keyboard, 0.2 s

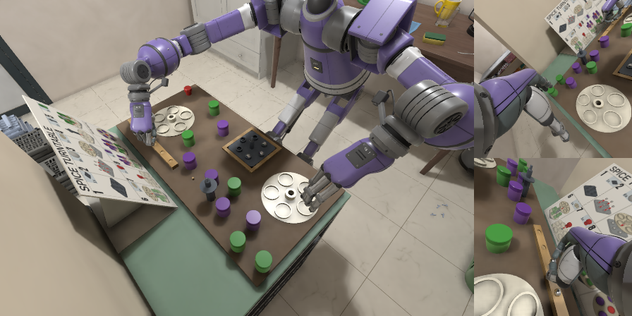R -301 601 554, 0 100 0, 4 0 -100, 2, tips 18 34 106, 18 58 108, 6 44 65, -10 41 58. L 187 450 268, -1 100 0, 93 1 36, 96, tips 15 12 123, 21 -106 124, 4 -106 125, -13 -107 122. Base. Camera 652, -2 79 62, 100 3 0

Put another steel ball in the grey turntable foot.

R> d25 r20 s1 e1 x2
